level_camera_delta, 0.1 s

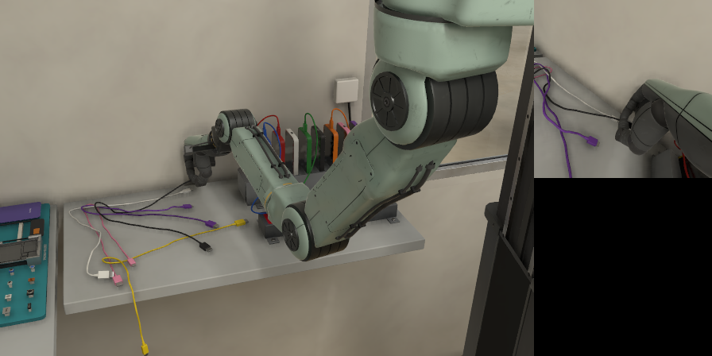R -183 714 1327, -19 97 12, -43 -19 88, 0, tips 23 48 129, 25 62 132, 8 54 76, -13 52 67. Camera 1612, 0 47 88, 100 1 0

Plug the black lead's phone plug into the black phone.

R485464495499504499500t503522485i505478482m500499500r500500500
